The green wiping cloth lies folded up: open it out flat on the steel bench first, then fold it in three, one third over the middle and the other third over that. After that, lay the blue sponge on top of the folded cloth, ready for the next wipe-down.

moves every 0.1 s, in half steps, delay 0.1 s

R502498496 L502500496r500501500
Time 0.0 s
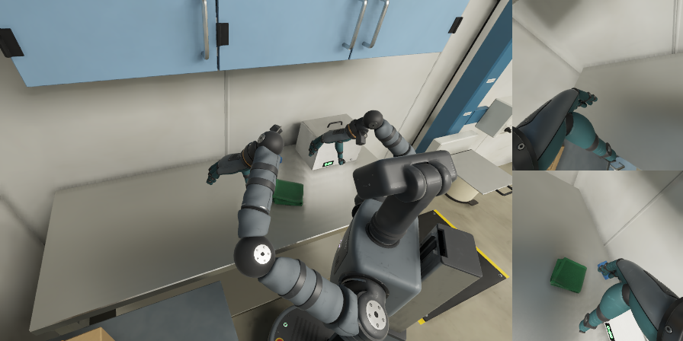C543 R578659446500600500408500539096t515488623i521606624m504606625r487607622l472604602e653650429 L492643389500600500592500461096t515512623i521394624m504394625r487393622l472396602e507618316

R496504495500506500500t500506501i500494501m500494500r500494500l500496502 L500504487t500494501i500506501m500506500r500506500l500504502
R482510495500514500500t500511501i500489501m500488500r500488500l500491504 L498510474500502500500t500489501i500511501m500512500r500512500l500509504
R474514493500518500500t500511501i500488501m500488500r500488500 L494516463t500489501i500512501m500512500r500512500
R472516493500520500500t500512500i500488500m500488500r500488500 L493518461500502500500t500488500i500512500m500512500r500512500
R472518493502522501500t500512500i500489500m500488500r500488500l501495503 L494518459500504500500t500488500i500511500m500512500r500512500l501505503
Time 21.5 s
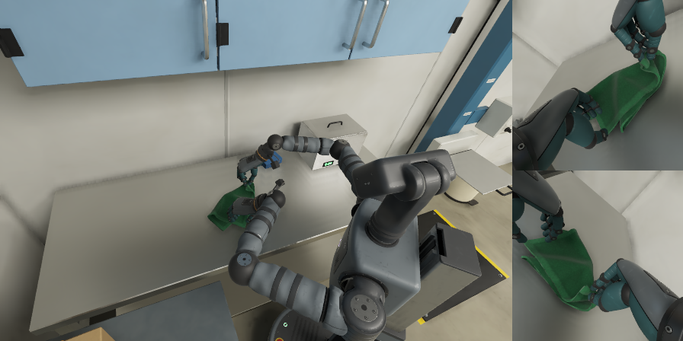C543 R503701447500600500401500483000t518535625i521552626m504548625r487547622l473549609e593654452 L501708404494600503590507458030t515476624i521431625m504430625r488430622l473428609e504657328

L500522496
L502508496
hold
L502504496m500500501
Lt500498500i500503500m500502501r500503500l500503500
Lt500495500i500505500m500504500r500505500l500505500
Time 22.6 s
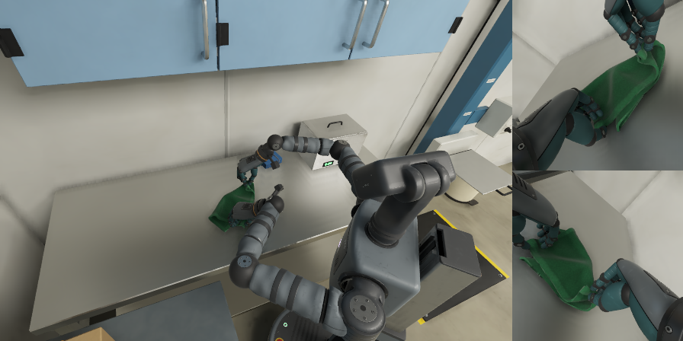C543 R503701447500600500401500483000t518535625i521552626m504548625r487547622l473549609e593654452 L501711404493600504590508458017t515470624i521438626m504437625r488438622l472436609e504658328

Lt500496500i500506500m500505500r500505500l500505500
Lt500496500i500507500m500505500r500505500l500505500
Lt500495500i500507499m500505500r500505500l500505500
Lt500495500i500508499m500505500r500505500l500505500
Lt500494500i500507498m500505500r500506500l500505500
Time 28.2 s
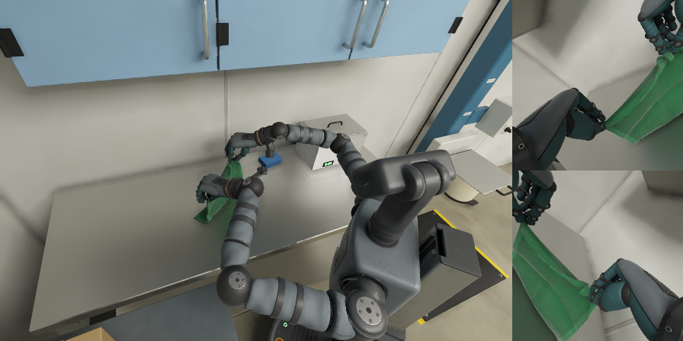C543 R491671445467594511406466503000t518536625i522552626m504549626r487547622l473549609e597648452 L475672395467594511578534447000t515463625i522449626m503448626r487453622l473451609e499642309

R568570477 L566570476e498526499
R567572478 L564570477
R567576478 L562572476
R565574479 L561572477
R565574479 L560570479
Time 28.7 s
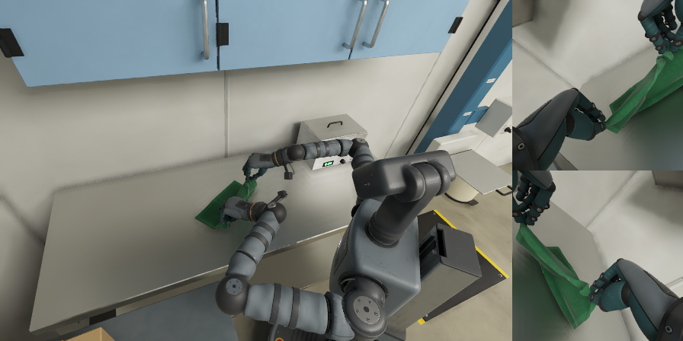C543 R509691439467594511406466503000t518536625i522552626m504549626r487547622l473549609e614651451 L493691389467594511578534448000t515463625i522449626m503448626r487453622l473451609e499652310

R559568481 L555564481e505536516
R551560484 L547556484e507530517
R540548487 L537546485
R531536489 L526534489t501482494i498509496
R520518492t498511496i499494498m500502499r500505500l499505500 L515516492498500499500t501489496i499503499m501500499r500495500l499495500
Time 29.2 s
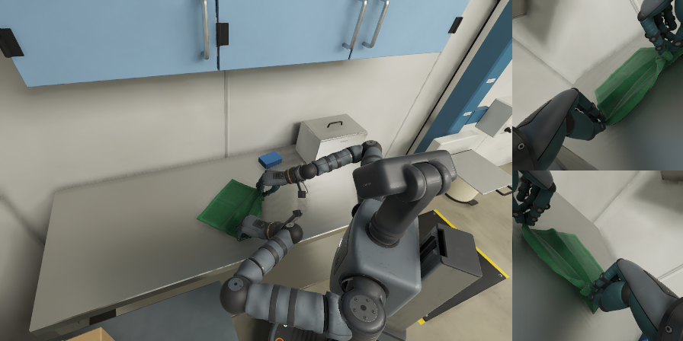C543 R522706435467594511406467503000t518536625i522552626m504549626r487547622l473549609e622651449 L506707385468594511578533447000t515463625i522448626m503448626r487453622l473451609e500661314

R513502497499502497500t498501499i500505500m500510500r500510500l499511500 L508500493t500500499i500492501m501493500r500487500l499490500
R510498498498502495500t497494499i499511500m500513500r500514500l500517500 L507494495497500496500t500507499i500489500m500489500r500484500l499482501
R508496497t497493499i499510498m500513500r500510500 L506494496t500509500i500486500m500489500l500488500
R507492495499500497500t498492500i499510498r500509500 L506492496500500496500i500487499m500493500r500493500
R508490493498500495500t499499500i500502499m500501500r500503500l500500499 L509490496499500493500t501500500i500499499m500501500r500501500l501501499
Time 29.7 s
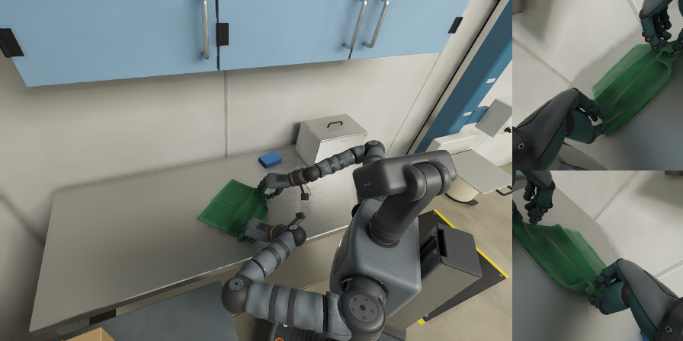C543 R524707435469595510405469504017t515531624i521562625m504563625r487560622l472565609e624650449 L508707384469595510579531447017t515469624i521437626m504436625r487437622l472435610e500661314

R511486492498500490500t500496500i500505500m500503500r500507500l500504500 L512486495497500492500t500503500i500498499m500498500r500497500l500496500
R514482494497500487500t500495500i500506501m500505500r500508500l500507500 L514482494497500489500t500506500i500496499m500494500r500493500l500492500
R514476491493500483500m500506500 L517476498496500482500l500492500
R509472487491500478500 L514472503494500477500
R496474482490500475500 L504474513493502474500e498478504
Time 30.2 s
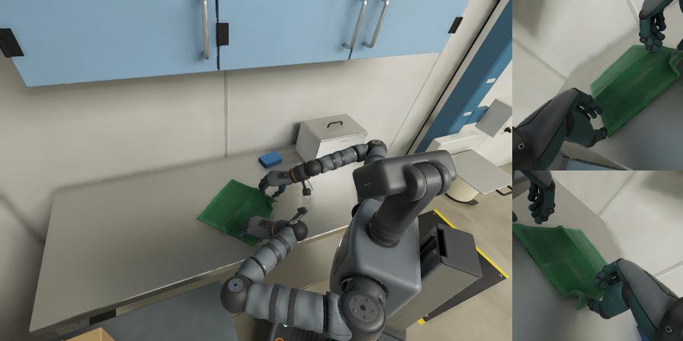C543 R528702433481598506402481505030t514525624i521570626m504570625r487570622l472572609e623649449 L512703384482598506582519446030t515476625i521430625m504430625r487430622l472428609e500658314

R484478478490498475500 L496478521495500475500
R488486485494498486500 L495486513498500486500
hold
L504498497500500500500
hold
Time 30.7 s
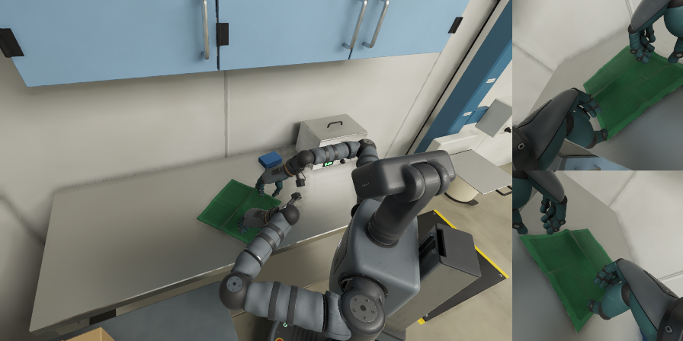C543 R526699430495600500400495505032t514524624i521571626m504570625r487571622l472573609e616651451 L512699387496600503584505446032t515476625i521430625m504430626r487429622l472427609e500656314

hold
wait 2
R500500496
hold
hold
R504502497500502500500 L502502496500502500500
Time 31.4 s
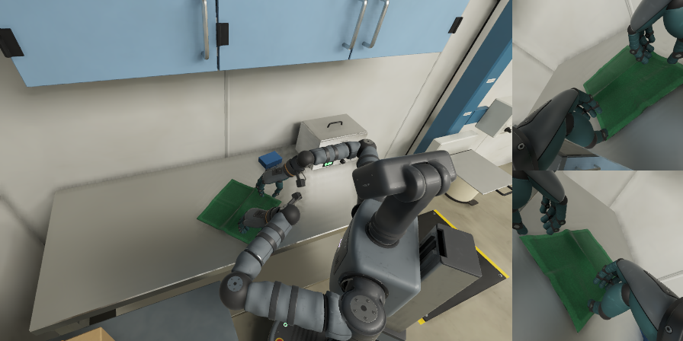C543 R526699430495600500400495505032t514524624i521571626m504570625r487571622l472573609e616651451 L512699387496600503584505446032t515476625i521430625m504430626r487429622l472427609e500656314

R514514494500508500500 L503514499500508500500
R527530491500516500500 L504530502500516500500
R534540491500520500500 L503540504500520500500
R534546491500520500500 L503546504502520501500
R522544491500514500500 L502544501502514501500
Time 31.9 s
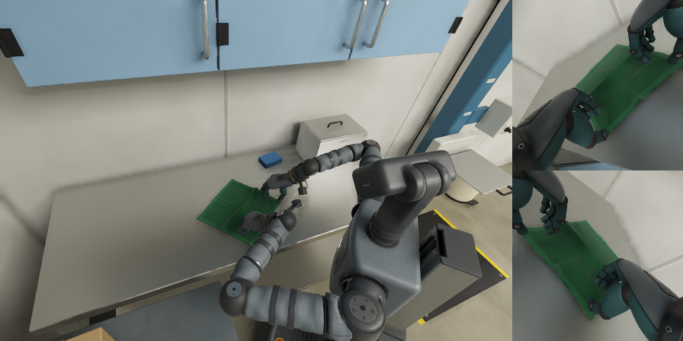C543 R533708428495600501402495519032t514524624i521571626m504570625r487571622l472573609e621651450 L513708388496600503575505434032t515476625i521430625m504430626r487429622l472427609e500661311

R509536496 L501536498
R502520496 L501520498
R503510499501500498500t501500500
Rt501505500i500494500m500495500r500494500l500495500 Lt501494500i500504500m500505500r500506500l500505500
R500510500
